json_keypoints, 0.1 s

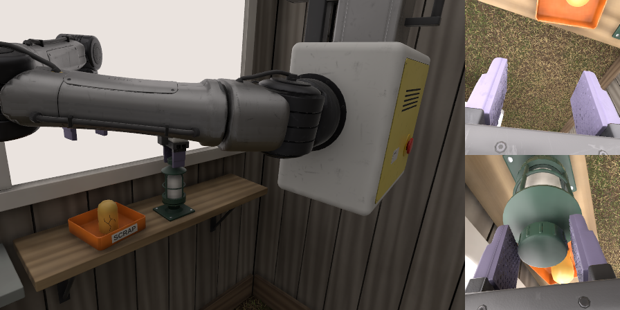R 502 58 175, 0 1 -100, -97 25 0, 49. L 499 320 302, 0 0 -100, 5 -100 0, 62. Base. Camera -176 628 464, 59 -75 -29, -77 -63 6
{"right": {"points": [502.2, 57.1, 295.1, 535.6, 49.5, 175.1, 468.9, 66.4, 175.1]}, "left": {"points": [498.7, 320.2, 422.3, 501.1, 279.5, 302.3, 496.8, 361.0, 302.3]}, "base": [0.0, 0.0, 0.000]}

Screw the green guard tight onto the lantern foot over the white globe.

{"right": {"points": [502.6, 57.2, 295.1, 535.5, 67.0, 175.1, 469.1, 48.9, 175.1]}, "left": {"points": [498.5, 320.2, 422.3, 500.9, 279.5, 302.3, 496.6, 361.1, 302.3]}}
